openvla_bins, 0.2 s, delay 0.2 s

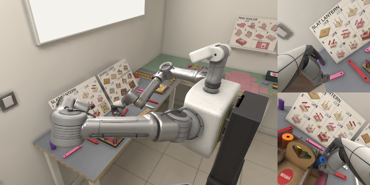R -157 169 1333, -5 85 53, -86 -30 41, 12, tips 16 32 134, 18 71 135, 7 48 69, -11 38 69. L -373 213 1067, -2 85 52, 86 29 -43, 24, tips 14 -23 134, 17 -78 135, 7 -47 80, -11 -43 72. Base. Camera 1720, 2 -85 -52

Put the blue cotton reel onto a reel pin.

128 128 128 128 128 128 34 128 127 127 128 128 128 128 128 128 128 128 128 128 128 128 128 128 128 60 128 128 128 128 128 128 128 128 128 128 128 128 128 128 128
